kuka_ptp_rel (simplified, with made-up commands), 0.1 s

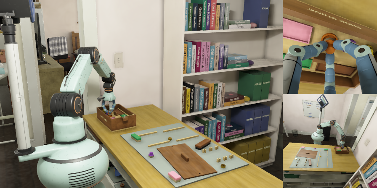R joints 38 50 75 7 48 -35, 487 -386 900, 6 -1 -100, 99 -13 7, 14, tips 0 -13 146, 14 8 147, -13 8 146. Torso joints 304. Base. Camera -1361 248 1586, 87 -41 -28, -43 -90 -1

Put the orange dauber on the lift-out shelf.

PTP_REL {A1 0.00, A2 0.11, A3 -0.02, A4 0.01, A5 -0.09, A6 -0.01}
GRIP(0.6)
